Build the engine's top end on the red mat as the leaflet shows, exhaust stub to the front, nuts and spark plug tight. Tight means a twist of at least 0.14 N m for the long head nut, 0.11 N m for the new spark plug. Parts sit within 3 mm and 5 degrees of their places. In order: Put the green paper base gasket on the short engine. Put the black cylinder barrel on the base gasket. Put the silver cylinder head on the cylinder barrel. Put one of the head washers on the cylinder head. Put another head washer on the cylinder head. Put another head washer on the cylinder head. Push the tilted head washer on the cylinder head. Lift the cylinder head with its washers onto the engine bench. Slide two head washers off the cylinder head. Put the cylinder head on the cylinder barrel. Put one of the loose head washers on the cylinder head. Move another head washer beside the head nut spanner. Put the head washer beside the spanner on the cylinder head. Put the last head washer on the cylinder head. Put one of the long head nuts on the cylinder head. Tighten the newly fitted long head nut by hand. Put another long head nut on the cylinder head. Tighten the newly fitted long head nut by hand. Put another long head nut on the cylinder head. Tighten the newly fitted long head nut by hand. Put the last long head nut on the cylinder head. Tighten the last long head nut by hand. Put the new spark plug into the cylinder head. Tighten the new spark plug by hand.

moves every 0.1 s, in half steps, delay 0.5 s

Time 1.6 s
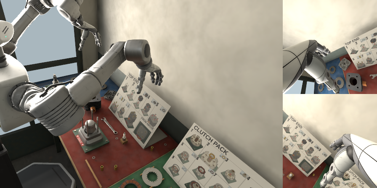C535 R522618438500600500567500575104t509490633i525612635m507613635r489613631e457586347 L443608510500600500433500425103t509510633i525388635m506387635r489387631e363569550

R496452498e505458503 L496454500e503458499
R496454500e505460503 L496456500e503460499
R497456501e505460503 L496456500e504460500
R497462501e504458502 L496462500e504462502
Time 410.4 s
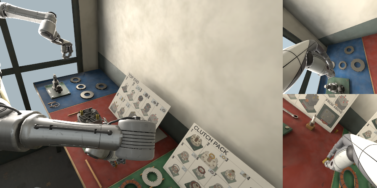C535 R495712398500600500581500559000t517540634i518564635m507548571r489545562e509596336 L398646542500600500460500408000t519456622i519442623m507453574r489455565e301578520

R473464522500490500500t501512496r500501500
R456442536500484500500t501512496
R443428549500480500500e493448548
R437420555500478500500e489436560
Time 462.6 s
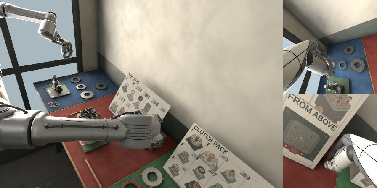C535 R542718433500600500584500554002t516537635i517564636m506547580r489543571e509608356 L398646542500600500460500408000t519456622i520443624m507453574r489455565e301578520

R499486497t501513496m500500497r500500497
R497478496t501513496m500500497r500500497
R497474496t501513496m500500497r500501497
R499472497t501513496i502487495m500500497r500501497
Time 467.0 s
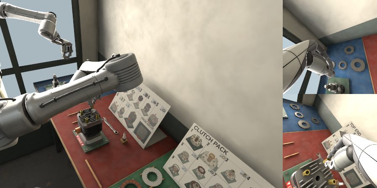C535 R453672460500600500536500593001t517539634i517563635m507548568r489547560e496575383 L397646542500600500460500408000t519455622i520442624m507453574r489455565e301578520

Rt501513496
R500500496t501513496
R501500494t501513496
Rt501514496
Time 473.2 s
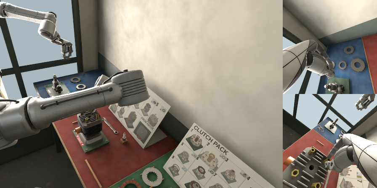C535 R453677461500600500432500573003t516537635i518564636m507548568r489547560e503589375 L397646542500600500460500408000t519456622i520443624m507453574r489455565e301577520

R496496498498392499500t500499500i499500500m500500502r500498504
R498496499498390499500m500498508r500497507
R499498497499390497500m500499509r500497508
R497498496499390497500r500499506
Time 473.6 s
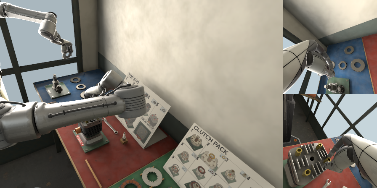C535 R453677461500600500401500513006t516535635i518567636m507548568r489547560e501602385 L398646542500600500460500408000t519456622i520443624m507453574r489455565e301577520

R497498496499390497500m499501504r500499504
R497498496499390497500r500500503e437464564
R500498496500392496500m500500502
R500496496500392496500m500500502
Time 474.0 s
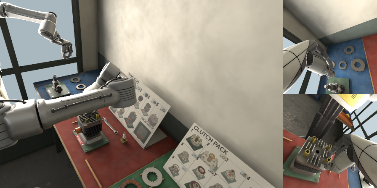C535 R453677461499600501420499440008t516534635i517568635m507547572r489544565e490603403 L398646542500600500460500408000t519456622i520443624m507453574r489455565e301577520

R499496497499390497500
R500498496499390497500 Lt500497500
R500496496501390498500m500500501
R500496496501390498500
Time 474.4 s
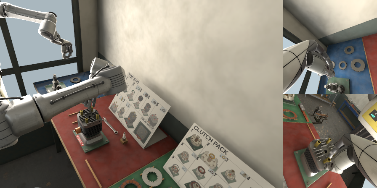C535 R452677461498600501486500401008t516533635i517568635m506547578r489543571e480596414 L398647542500600500460500408000t519456622i520443624m507453574r489455565e301578520

R500496496501390498500
R501498498501392498500
R501498498501392498500 Lt500498499
R502498496501392498500e518452465
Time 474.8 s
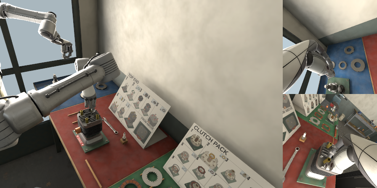C535 R452677460499600500551500414008t516533635i517567635m507547580r489544571e475590417 L398646542500600500460500408000t519456622i520443624m507453574r489455565e301578520

R500496496502390501500
R500496496502392501500
R500498496502392501500
R500498496502392501500e545476427
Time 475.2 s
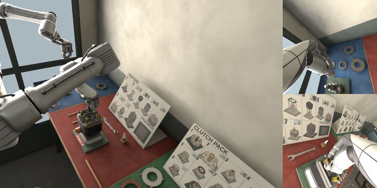C535 R453677460500600500597500475008t516533635i517567635m507547580r489544571e475580414 L397646542500600500460500408000t519455622i520442624m507453574r489455565e301578520

R499498497502398501500
R500496496502434501500
hold
R499498497501496503500
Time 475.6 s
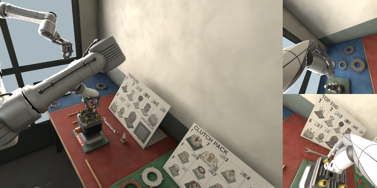C535 R453677460500600499581500559008t516533635i517567635m507547580r489544571e483570401 L398646542500600500460500409000t519455622i520442624m507453574r489455565e301578520

hold
hold
Rt501503500i500498500
R499498497500502500500t501506500i500495500 Lt500499499
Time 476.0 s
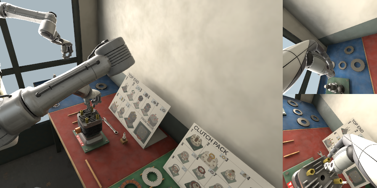C535 R453677460501600500536500593008t516533635i517567635m507547580r489544571e488566392 L398646542500600500460500408000t519455622i520442624m507453574r489455565e301578520

R499498497500504500500
R499498497500508500500t501505500i501495500
R499498497500524500500t500504499i500496499
R499498497500548500500t501510496i502490496m500500497r500500498
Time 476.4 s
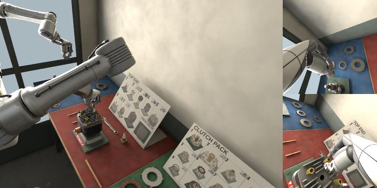C535 R453677460500600500535500594007t516534635i517567635m507547580r489544571e489566391 L397646542500600500460500408000t519455622i520442624m507453574r489455565e301578520

R499500497500576500500t502516494i503484494r500500497e472520553
R499500497501596498500t502518494i503484494m500500496r500500497 Lt500498499
R497498496501608498500t501518494i502484494m500500497r500500497
R496498498501610498500t502518494m500500497r500500497
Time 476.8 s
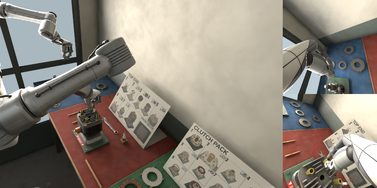C535 R453677460500600500537500593002t516538635i517564636m507547580r489544571e488566392 L398646542500600500460500408000t519456622i520442624m507453574r489455565e301578520

R498498499498610499500t502517494m500500497r500500497e459538562
R499498497498610499500t502517494m500500497r500500497
R499498497498608499500t502518494m500500497r500501497
R498498499498608499500t502518494m500500497r500501497
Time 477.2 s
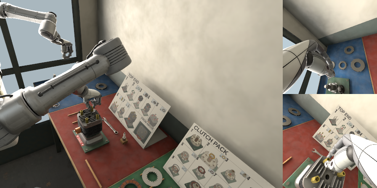C535 R453677460499600500582500557000t517538634i518562635m507547577r489544568e482572404 L398646542500600500460500408000t519456622i520443624m507453574r489455565e301578520

R498500499500610500500t502518494m500500497r500501497
R501498498501610498500t502517494m500500497r500501498
R501498498500610500500t502517494m500501497
R501500498500608500500t502517494r500502499
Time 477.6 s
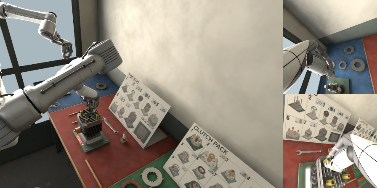C535 R453677460500600500598500482000t517539634i517562635m507548573r489544564e475580414 L398646542500600500460500408000t519456622i520443624m507453574r489455565e301578520

R501500498500608500500t502517494
R501498498500610500500t502517494
R501498498500610500500t502517494
R502498496502610501500t502517494e546534454
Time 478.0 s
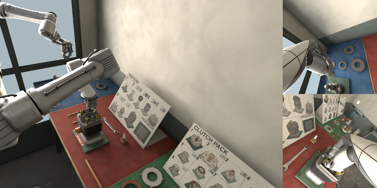C535 R452677460500600500557500418000t517539634i517562635m507548569r489545561e476591417 L398646542500600500460500408000t519456622i520443624m507453574r489455565e301578520

R502498496502610501500t502517494
R502500496502610501500t502517494
R502500496502610501500t502517494
R502498496502610501500t502517494e555506416
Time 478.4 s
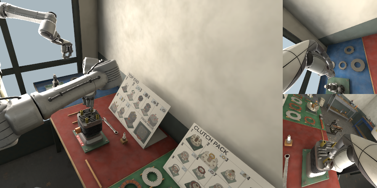C535 R452677460501600500493500400001t517539634i517562635m507549568r489547560e480598414 L398646542500600500460500408000t519456622i520443624m507453574r489455565e301578520

R502498496501610503500t502517494 Lt500498500
R502498496503610504500t502517494
R500498496504610502500t502517494
R501500494502610501500t502517494
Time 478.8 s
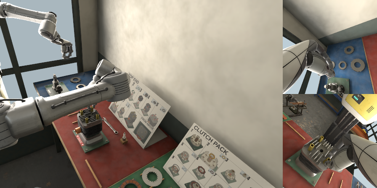C535 R452677461501600499419501441001t517539634i517562635m507549568r489547560e493604399 L398646542500600500460500408000t519456622i520443624m507453574r489455565e301577520

R500498496502610501500t502517494
R500498496504602502500t502517494
R500498496504566502500t502517494
R500498496504526502500t502517494
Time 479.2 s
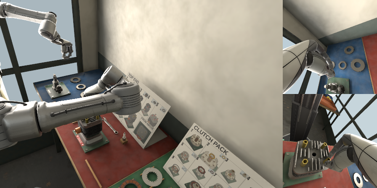C535 R453677461501600499400501505001t517539634i517562635m507549568r489547560e501603386 L398646542500600500460500408000t519456622i520442624m507453574r489455565e301577520

R500498496502506501500t502517494
Rt502517494
Rt502517494
Rt501513496i502488496
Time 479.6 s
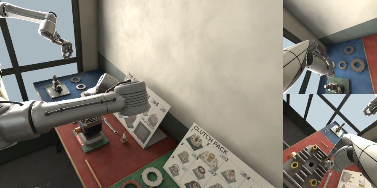C535 R453677461500600499436501577001t517539634i517562635m507549568r489547560e503586375 L398646542500600500460500408000t519456622i520442624m507453574r489455565e301577520

Rt500504499i500496499
R497498496500494500500t500499500i500501500
R497498496500474500500
R499500497500452500500t500499500i500501500 Lt500497499
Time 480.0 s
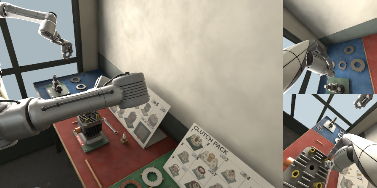C535 R453677461499600500441500581001t517539634i517562635m507549568r489547560e503585374 L398646542500600500460500408000t519456622i520442624m507453574r489455565e301577520

R501500498500424500500
R499500497500404500500t500498500i500503500
R498500499500394500500t500497499i500503499
R496498500500392500500
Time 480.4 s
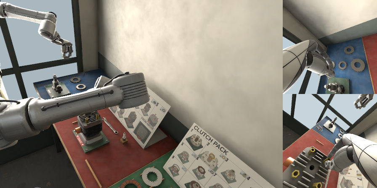C535 R453677461500600500440500580002t516538635i517564636m507549568r489547560e503585374 L398646542500600500460500408000t519456622i520442624m507453574r489455565e301577520

R496498500498390499500
R496498498498390499500t500499500i499500500m500501503r500498504
R497498496499390497500m500498507r500499505e440492597 Lt500498499
R497498496499392497500m500499505r500499506
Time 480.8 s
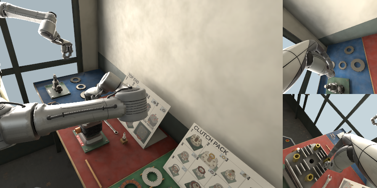C535 R453677460500600500405500532006t516536635i517567636m507549568r489547560e503603380 L398646542500600500460500408000t519455622i520442624m507453574r489455565e301577520

R499498497497392496500m500499507r500499506
R499496497497390496500m500501504
R500498496500390496500r500498504
R498498495500392496500m499500502
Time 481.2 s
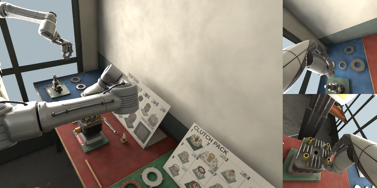C535 R453677461499600501406499465008t516534634i517568635m507549568r489547561e496606394 L398646542500600500460500408000t519455622i520442624m507453574r489455565e301577520

R498498495500392496500e454456541
R499498497500390496500m500500502
R502498496499390497500m500500502
R502498496501390498500
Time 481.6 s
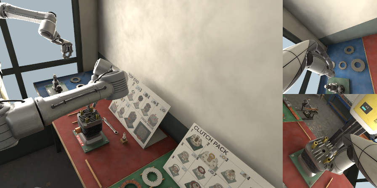C535 R452677461498600500458500409008t516533634i516568635m507547576r489545569e485602409 L398646542500600500460500408000t519455622i520442624m507453574r489455565e301578520

R502498496501390498500
R499496497501392498500
R499496497501392498500
R502496496501392498500
